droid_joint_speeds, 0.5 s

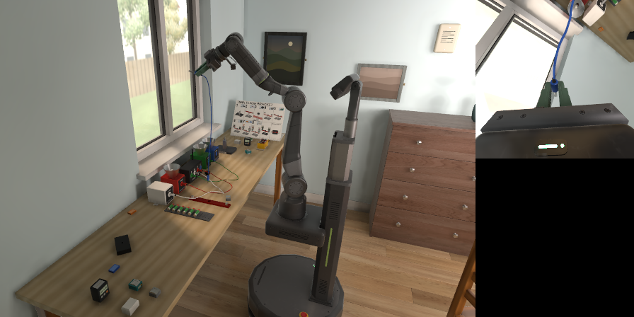R joints -20 11 31 -8 87 -22, 543 76 648, 77 13 -62, -44 82 -37, 14. Torso joints 335. Base. Camera -173 1449 870, 32 -86 -40, -94 -35 1

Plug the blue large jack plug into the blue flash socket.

[0.35, 0.02, 0.06, 0.02, -0.20, 0.12, 1.00, 0.000, 0.000, 0.000, 0.000]
